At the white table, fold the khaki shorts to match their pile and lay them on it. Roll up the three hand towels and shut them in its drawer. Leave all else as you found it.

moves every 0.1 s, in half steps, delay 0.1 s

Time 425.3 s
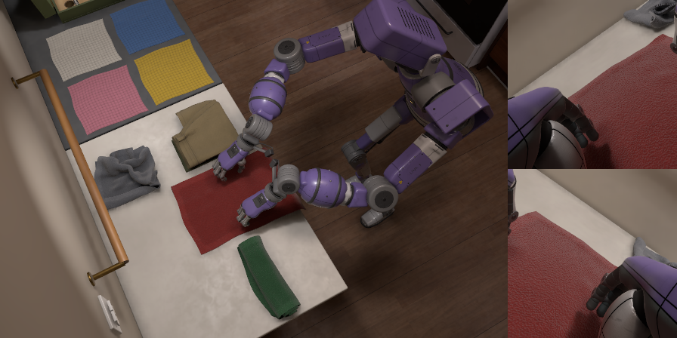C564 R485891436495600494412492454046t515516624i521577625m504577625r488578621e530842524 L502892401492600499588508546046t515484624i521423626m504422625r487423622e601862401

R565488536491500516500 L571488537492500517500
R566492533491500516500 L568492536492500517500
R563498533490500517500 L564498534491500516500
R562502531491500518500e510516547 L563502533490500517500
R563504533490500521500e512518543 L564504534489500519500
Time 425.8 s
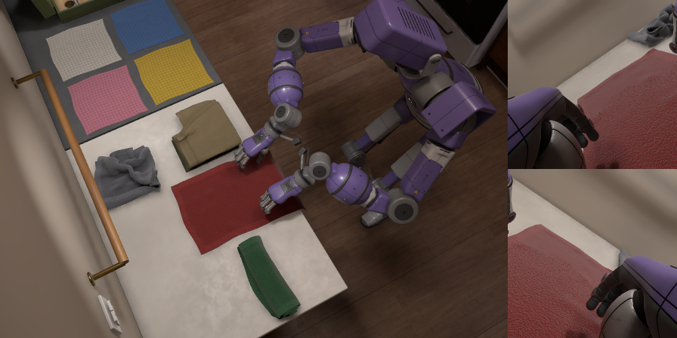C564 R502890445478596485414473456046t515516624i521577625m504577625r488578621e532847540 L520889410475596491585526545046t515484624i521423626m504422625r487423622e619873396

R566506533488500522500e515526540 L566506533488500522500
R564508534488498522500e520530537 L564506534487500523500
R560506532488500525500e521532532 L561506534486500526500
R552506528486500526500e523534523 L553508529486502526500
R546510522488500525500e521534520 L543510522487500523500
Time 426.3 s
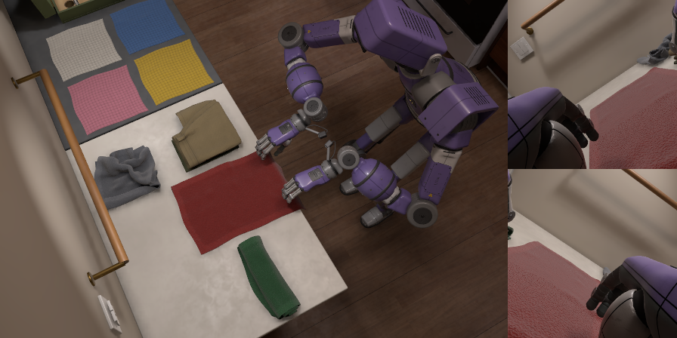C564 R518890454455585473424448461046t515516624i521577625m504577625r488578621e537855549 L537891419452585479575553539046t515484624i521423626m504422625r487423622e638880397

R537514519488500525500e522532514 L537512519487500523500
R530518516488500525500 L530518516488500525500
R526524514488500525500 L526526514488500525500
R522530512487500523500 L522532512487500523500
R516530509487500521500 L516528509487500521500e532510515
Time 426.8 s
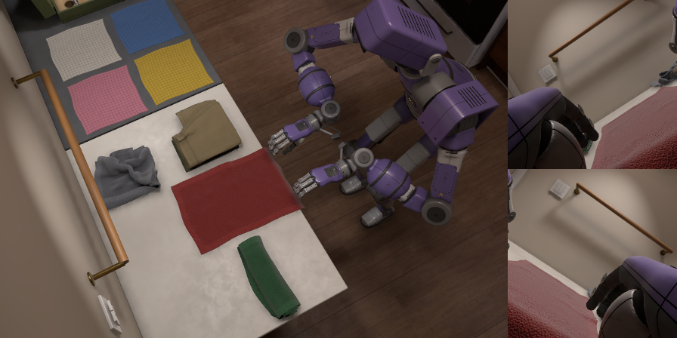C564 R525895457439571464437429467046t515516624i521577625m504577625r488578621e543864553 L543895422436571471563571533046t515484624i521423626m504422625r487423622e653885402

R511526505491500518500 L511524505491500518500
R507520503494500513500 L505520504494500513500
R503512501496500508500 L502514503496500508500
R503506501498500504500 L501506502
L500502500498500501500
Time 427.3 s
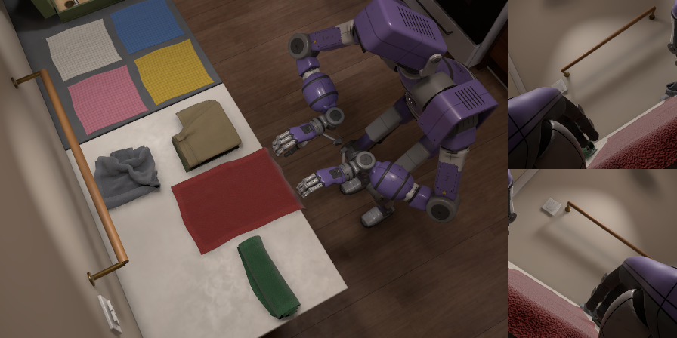C564 R526899458432562460445421472046t515516624i521577625m504577625r488578621e547869552 L545899423429562467555579529046t515484624i521423626m504422625r487423622e656886404

hold
hold
R496506501498500504500t500497500i500503500m500503500r500502500 L499506498498500504500t500502500i500497500m500498500r500497500
R494514502496500508500t500495500i500505500m500505500r500505500 L497512499496500508500t500505500i500495500m500496500r500495500
R493520500493500512500r500504500 L494520499493500512500m500496500
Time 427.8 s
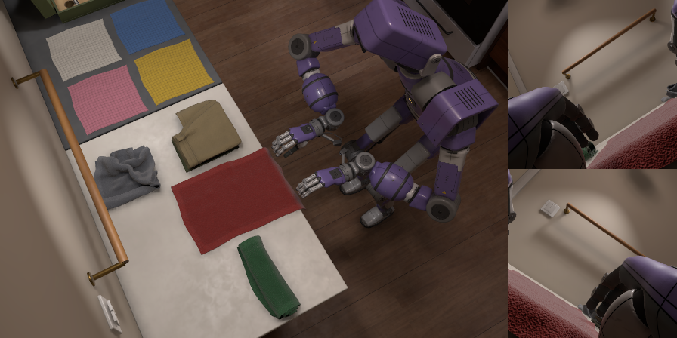C564 R526900458430559460448419473050t515514624i521579625m504580625r488580621e547869552 L544900423427559466552581527050t515486624i521420626m504420625r487420622e656887405

R492522498493500514500e506510487 L490522499493500514500
R489522495493500514500 L488522496494500513500
R486520493495500511500 L487520494495500511500
R483520492496500508500 L483522492496500508500
R482516491496500505500 L480518492497500507500
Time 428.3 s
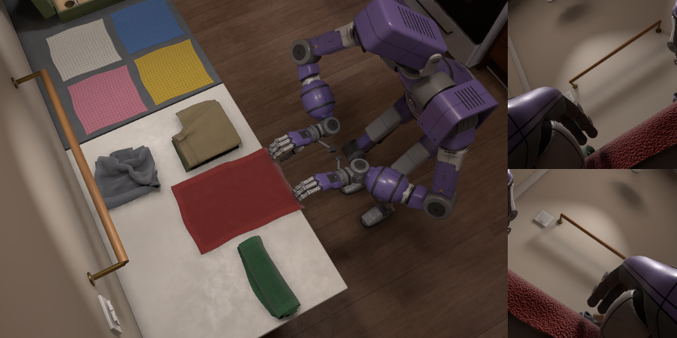C564 R522906457424549457457413477055t515512624i521582625m504582625r488582621e549872548 L541906421421549463543587523055t515489624i521418626m504418625r487418622e654889408

R478512488 L478512488
R477506487 L477506487
R478502488 L478500488500500500500
R482498491 L481496489
R489490495 L488492493
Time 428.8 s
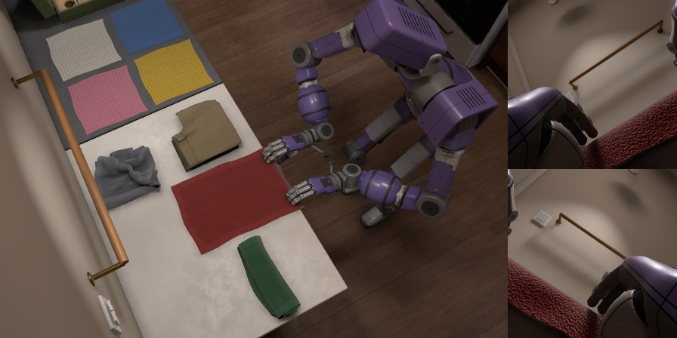C564 R516907453424548456458412478055t515512624i521582625m504582625r488582621e548873546 L534907418420547462542588522055t515489624i521418626m504418625r487418622e649889409

R496484498 L496486498
R500486500 L500484500
R500488500e492492498 L502488499
R500494500499500503500
R500498500 L500498500
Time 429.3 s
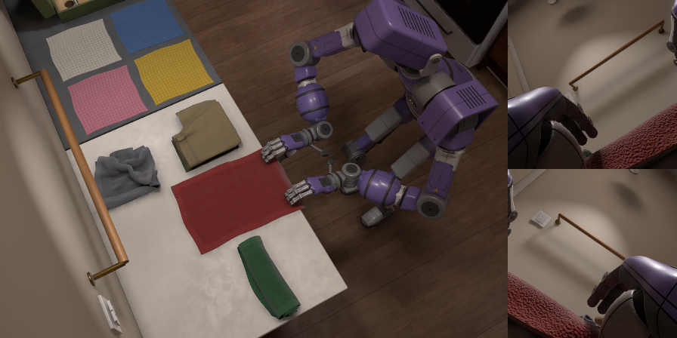C564 R516904453423547456458412478055t515512624i521582625m504582625r488582621e547871546 L534904418420547462542588522056t515489624i521418626m504418625r487418622e649889408

R500500500500500500500
hold
Rt500504500i500497500m500497500r500497500 Lt500496500i500502500m500503500r500503500
R503498501t500506500i500495500m500495500r500495500 L503498501t500494500i500505500m500505500r500505500
R504494502i500495500m500495500r500495500 L504494502m500505500r500505500
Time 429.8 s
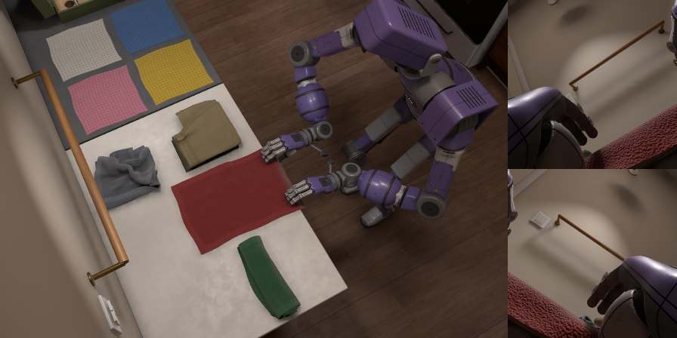C564 R516904453423547456458412478048t515516624i521578625m504579625r488579621e547871546 L534904418420547462542588522048t515485624i521421626m504422625r487421622e649889408

R504494502t500505500i500495500m500495500r500495500 L504494502t500495500i500505500m500505500r500505500
R504494502t500504500i500495500m500495500r500495500 L504494502t500496500i500506500m500505500r500506500
R504494502t500504500i500495500m500495500r500495500 L504494502t500496500i500506500m500505500r500506499
R504494502t500504500i500496500m500495500r500495500 L504494502t500496500i500506500m500505500r500506499
R503494501t500504500i500496500m500495500r500495500 L504494502t500496500i500506500m500505500r500506500
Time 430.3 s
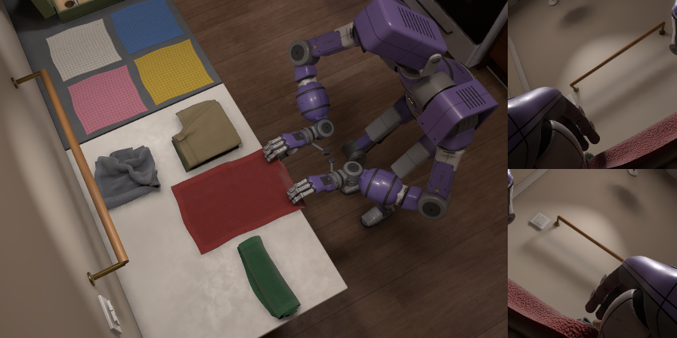C564 R517902454423547456458412478034t515521625i521571625m504571625r488571622e547871547 L535902419420547462542588522034t515479625i521430626m504429625r487430621e650889408

R503494501t500504500i500496500m500495500r500495500 L504494502t500496500i500506500m500505500
R504494502t499505500i500496500m500495500r500495500 L504494502t500495500i500507500m500505500r500505500
R502494503t499505500i500496500m500495500r500495500 L504494502t500495500i500507500m500505500r500505500
R504498502502500499500t500505500i500496500m500495500r500495500 L504498502499500498500t500495500i500507500m500505500r500505500
R504500502502500496500t500505500i500496500m500495500r500495500 L504500502501500497500t500495500i500507500m500505500r500505500
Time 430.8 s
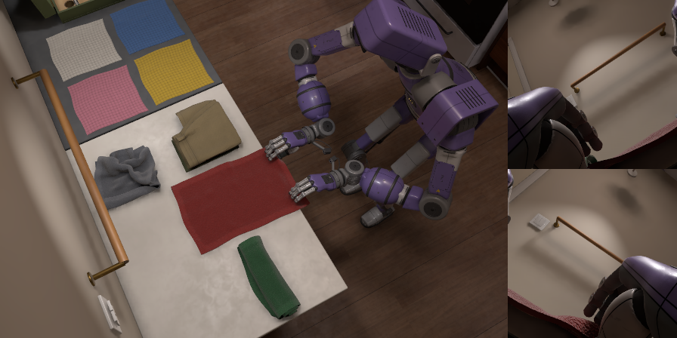C564 R518901454423547456458412478022t515528625i521566625m504564625r488564622e547870548 L536901419420547462542588522020t516473625i521439626m504436626r487437622e651889407

R505502504t500505500i500496500m500495500r500495500 L504502502502500496500t499495500i500507500m500505500r500505500
R505502504502500496500t500505500i500496500m500495500r500495500 L504502502502500496500t499495500i500507500m500506500r500505500
R506504501502500496500t500505500i500495500m500495500r500495500 L506504501502500496500t500495500i500507499m500506500r500505500e501496494
R506504501502500496500t500505500i500495500m500494500r500495500 L506504501502500496500t500494500i500508499m500506500r500506500
R507502503501500494500t500505500i500495500m500494500r500495500 L505502504502500496500t500494500m500506500r500506500
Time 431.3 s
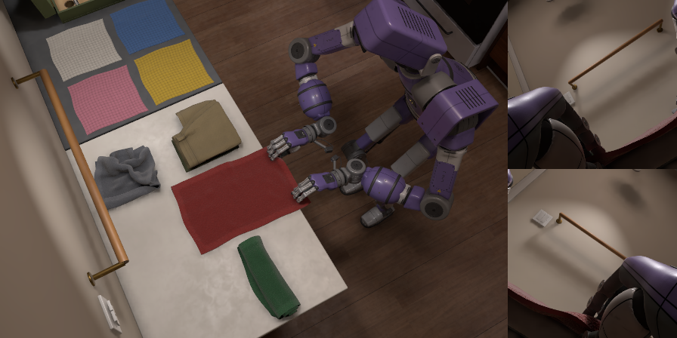C564 R519902455425551457455414476007t515535625i521559625m504556626r488557622e547870549 L538902420422551463545586524004t515466625i522449626m504445626r487445622e652888407

R505502504501500494500t500505500i500495500m500494500r500495500 L505502504502500496500t500494500m500506500r500506500
R505502504502500496500t500506500i500495500m500494500r500495500 L505502504504500495500t500492499m500506499r500506500
R504502502502500496500t500507499i500495500m500493499r500495500 L505504504t500494499i499504499m500501500
R503502501t500508499i500494499r500495500 L504502502501500497500t502479493i498512495m500505497
Rt500505499i500493499m500497498 Lt504465483i497521490m501510494
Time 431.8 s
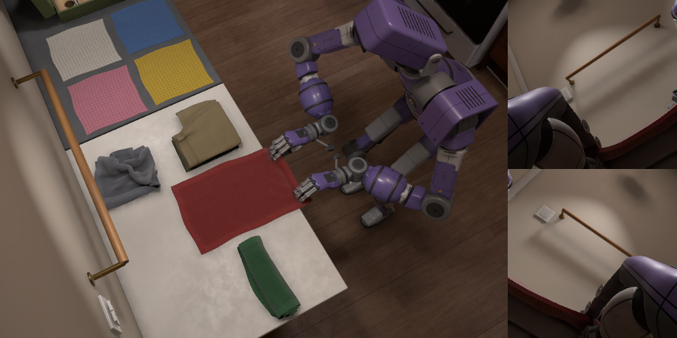C564 R521902456427554458452416475001t515536626i522553626m504552628r487548622e547870550 L539902421424554464548584525000t515463626i522450626m504450626r487453622e653888407

Rt501513496i499494498m500494497 Lt506456474i496527485m501513492
Rt502529488i498486494m501488494
Rt505542478i497478489m502484492 Lt506457475
Rt506545474i498475487m502483491
hold
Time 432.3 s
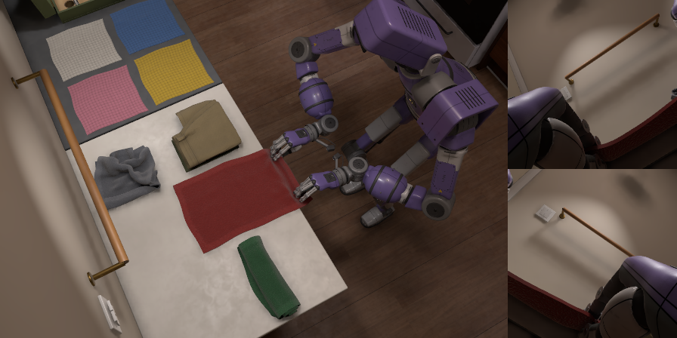C564 R521902456427554458452416475000t516539625i521552626m503549626r488547622e547870550 L539902421424554464548584525000t516461625i522450626m506449626r487453622e653888407

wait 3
Rt505544474
R500500500502500499500 L499498498501500497500
R500496500506500494500 L499496498503500493500
R497492499507500488500 L497492499507500488500
R494488499508500483500 L496488498510500483500
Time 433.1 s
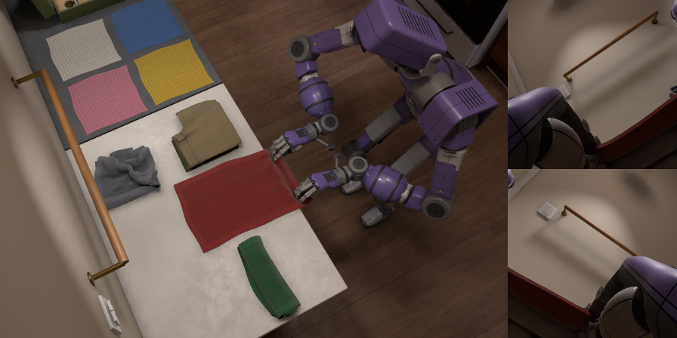C564 R521902456430559460448419473000t516539625i521552626m503549626r488547622e546869550 L539902421427559466552581527000t516461625i522450626m506449626r487453622e653888406

R494486499510500479500e482476505 L495486496510500479500
R495486496513500477500 L495486496510500476500
R495488496515500476500 L495488496512500475500
R493486497514500474500 L493486497515500476500
R493486497512500475500 L493488497515500476500e468486481
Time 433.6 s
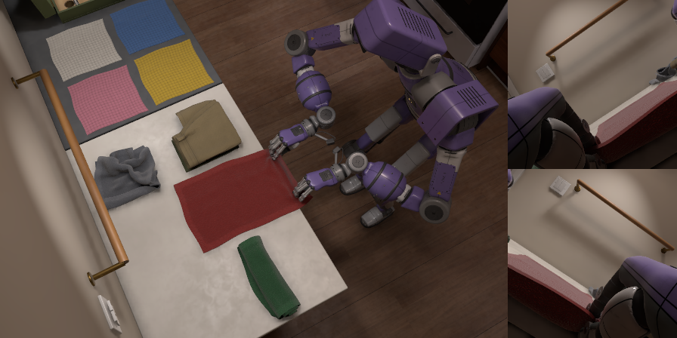C564 R520899455445577468432436465000t516539625i521552626m503548626r488547622e542863551 L538899420441576473568564535000t516461625i522450626m506449626r487453622e648886403

R492488496512500475500 L493488497514500474500e463484481
R492492496514500474500 L492490496514500474500e463484484
R492490496514500474500 L492490496514500474500
R492490496514500474500 L492492496512500475500
R492492496514500474500i498474487e481470489 L492492496512500475500
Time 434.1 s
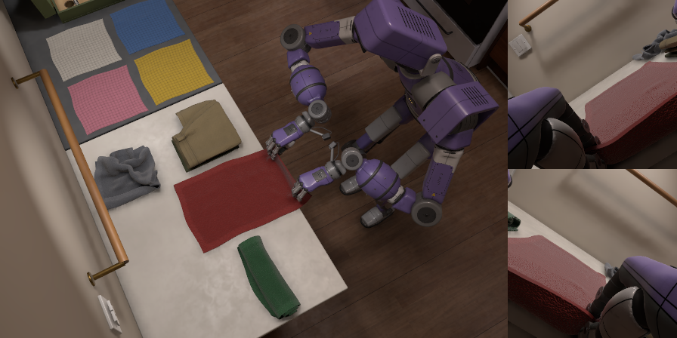C564 R518897455465591478419458458000t516539625i521552626m503548626r488547622e538856550 L537897420461591484580542542000t516461625i522450626m506449626r487453622e638882399

R492492496514500474500e481468489 L489492495514500474500
R489492495514500474500 L489492495514500474500
R491494494513498477500 L489494495512500475500
R492496496513498477500 L489494495512500475500
R489496495514500474500 L491494494515500476500
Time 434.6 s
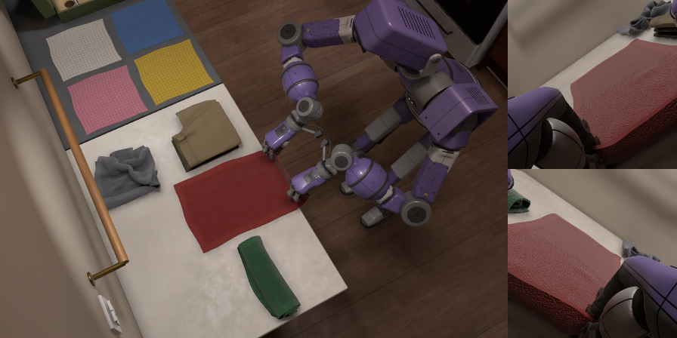C564 R517895454486598489413483454000t516539625i521551626m503548626r488547622e534850546 L535895419484599495587517546000t516461625i522450626m506449626r487453622e627878398

R489498495514500474500 L489496495515500476500
R489498495514500474500 L488498493512500475500
R489498495512500475500 L489500495512500475500
R489500495512500475500 L491500494514500474500
R489502495515500476500e491482472 L489502495514500474500
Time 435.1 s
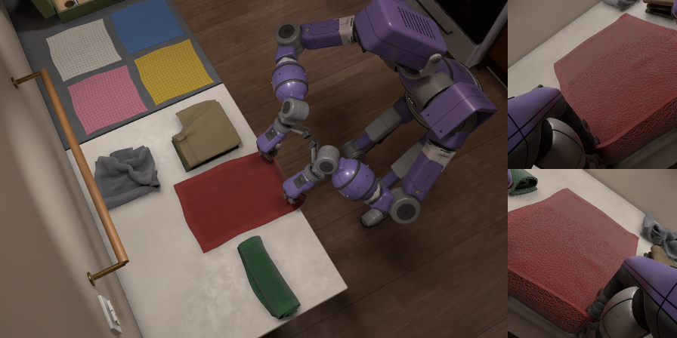C564 R515895453511599501412510454000t516539625i521551626m503548626r488547622e531846540 L534895418508599508588490546000t516461625i522450626m506449626r487453622e616873399

R490502492515500476500 L488502493512500475500
R489502495514500474500 L488504493513500477500
R489504495512500475500 L489504495513500477500
R488504493512500475500 L489504495512500475500
R488504493515500476500 L488504493514500474500
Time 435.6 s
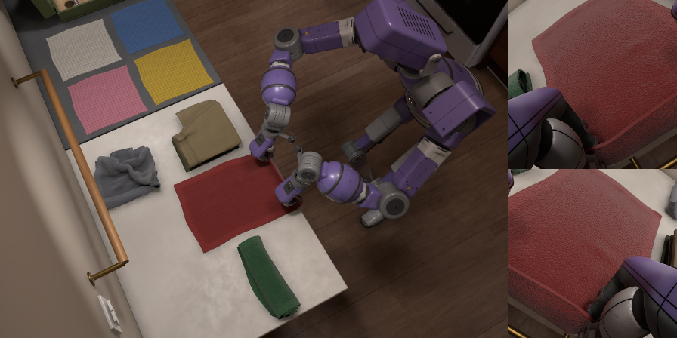C564 R513896452534593513418536456000t516539625i521551626m503548626r488547622e530843531 L531896417530593519583464543000t516462625i522450626m506449625r487453622e606868401

R488506493515500476500 L488504493514500474500
R488506493513500477500 L488506493512500475500
R487506494513500477500 L487506494512500478500e461462510
R486506493512500478500 L486506493512500478500e461456507
R486506493511500481500 L486506490511500481500e464458507
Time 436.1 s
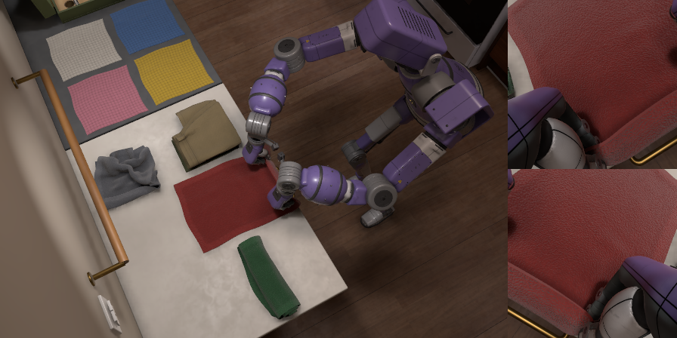C564 R511897450554581524428559462000t516539625i521551626m503548626r488547622e531841518 L529897415551581530572441537000t516462625i522450626m506450625r487453622e595858405

R488506493509500484500 L489504495509500484500e471466510
R492502496505500489500 L492502496505500489500e478472507
R494500499504500495500 Le488482501
L499502498501498497500
R499500498 L499500498500498500500
